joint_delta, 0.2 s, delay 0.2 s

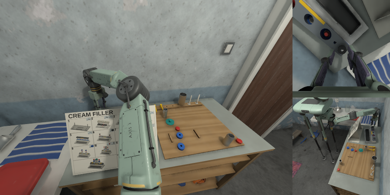R joints 8 116 -116 60 -55 83 170, 840 213 904, 0 1 -100, -80 59 0, 38. Torso joints 612. Base. Head -9 34. Camera 244 -13 1361, 82 -12 -55, -15 -99 0

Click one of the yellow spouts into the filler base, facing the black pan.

R542530523491511540431492 B500500500
